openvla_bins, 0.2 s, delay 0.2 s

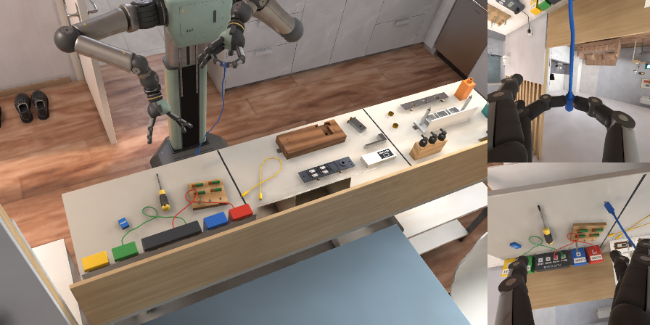R -318 -115 1821, 25 93 29, 92 -32 24, 126, tips 0 -76 145, 23 102 130, 0 74 146, -23 101 130. L -68 -327 1492, -25 90 -36, 97 24 -7, 7, tips 0 14 129, 23 -77 145, 0 -10 131, -23 -80 145. Base. Camera 1558, 7 -63 -77

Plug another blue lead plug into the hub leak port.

128 128 128 128 128 128 255 128 128 128 128 128 128 128 128 128 128 128 128 128 128 128 128 128 128 0 128 128 128 128 128 128 128 128 128 128 128 128 128 128 128
